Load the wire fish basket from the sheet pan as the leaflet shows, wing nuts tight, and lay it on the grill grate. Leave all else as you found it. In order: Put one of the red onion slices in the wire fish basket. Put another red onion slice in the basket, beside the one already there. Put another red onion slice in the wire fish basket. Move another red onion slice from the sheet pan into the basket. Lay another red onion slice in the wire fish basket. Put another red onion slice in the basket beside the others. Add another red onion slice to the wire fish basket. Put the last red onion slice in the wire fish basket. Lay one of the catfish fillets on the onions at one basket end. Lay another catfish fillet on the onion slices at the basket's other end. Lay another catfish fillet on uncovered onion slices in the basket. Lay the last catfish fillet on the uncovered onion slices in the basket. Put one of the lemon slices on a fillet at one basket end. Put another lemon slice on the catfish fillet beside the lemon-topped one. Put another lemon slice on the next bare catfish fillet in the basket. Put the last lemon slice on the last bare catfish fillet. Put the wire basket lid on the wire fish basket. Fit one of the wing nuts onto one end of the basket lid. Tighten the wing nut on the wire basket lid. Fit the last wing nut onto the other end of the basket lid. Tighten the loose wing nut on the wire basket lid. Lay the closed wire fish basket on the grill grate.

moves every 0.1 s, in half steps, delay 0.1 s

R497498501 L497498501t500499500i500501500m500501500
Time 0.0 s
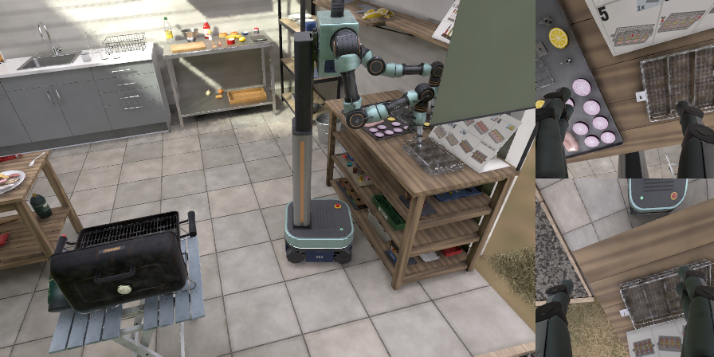C536 R667715619500600500506500600126t500425646i512574647m488574647e592683622 L717720705500600500494500400126t500575645i512426647m488426647e639658724

R499490493504508491500 L494498513t500491500i500509500m500509500
R497476481508522477500 L491500531498500504500t500488500i500512500m500512500
R492462473513536464500 L485502561498500506500t500489500i500511500m500511500
R486454472514544458500 L478500586496500509500t500491500i500511500m500511500
R484450476513550454500 L469502613496502509500t500493500i500511500m500511500
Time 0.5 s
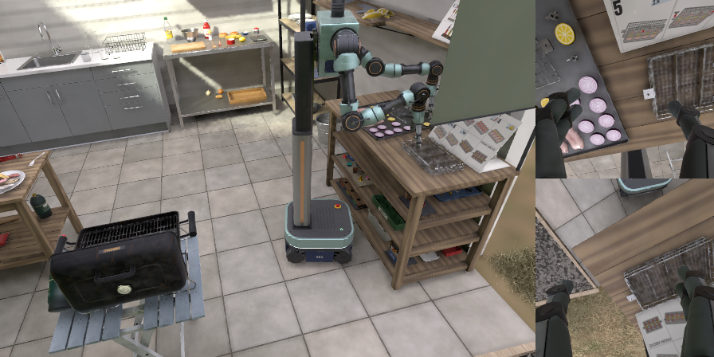C536 R668711616514599504519494598126t500425646i512574647m488574647e585683612 L716720711498600499494499400110t500564646i512437647m488437647e638660728

R485452478511552450500 L465500627497504507500t500494500i500511500m500511500
R490456483509546454500 L460498633496506505500t500494500i500511500m500511500
R495460487507536459500 L460494635497510503500t500494500i500511500m500511500
R499472493504522471500 L457490630498514499500t500493500i500511500m500511500
L453486630500518496500t500492500i500509500m500509500
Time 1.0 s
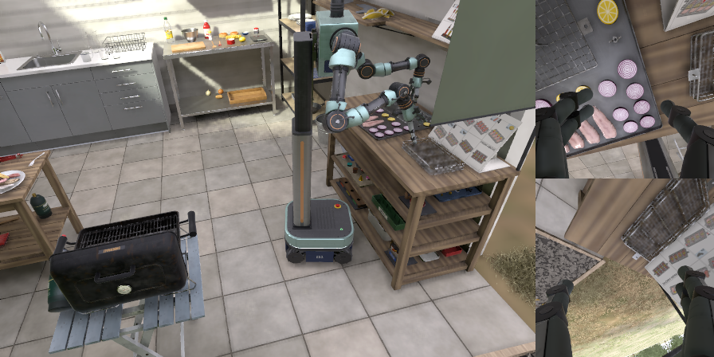C536 R666699610554584498550470581126t500425646i512574647m488574647e562673590 L706720745493600496489495401082t500554646i512454647m488454647e632670748

R498496499 L452482621503520493500t500491500i500505500m500505500
L455480605504522491500t500491500i500503500m500503500
L461480581504520491500t500491500
L471484553502516494500t500498499i500506499m500506499
L483490530503510497500t500498500i500501500m500501500
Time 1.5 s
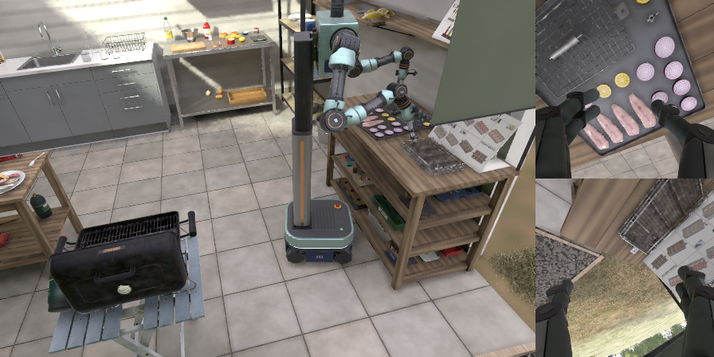C536 R666698610557582497551468580126t500425646i512574647m488574647e559671588 L695716771499600499471499404063t500541646i512461647m488461647e619674771

L494494513t500495499i500505499m500505499
Lt500498500i500498500m500498500
hold
Lt500501500
hold
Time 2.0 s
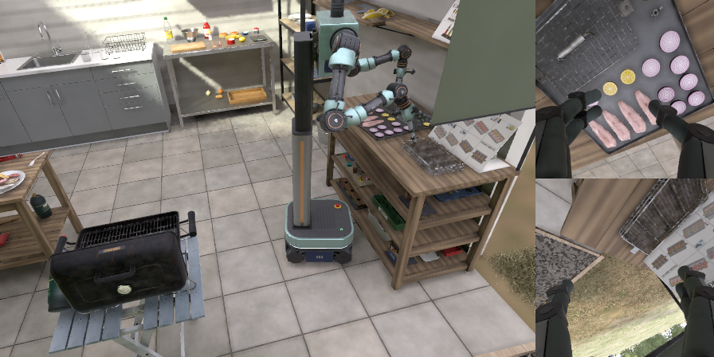C536 R666698610557582497551468580126t500425646i512574647m488574647e559671588 L694715774500600500468500405059t500539645i512463646m488463646e616674775

L496498500
R496496500 L494498499
R496496500
hold
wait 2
R498506499e499508502 L499504502e502506501
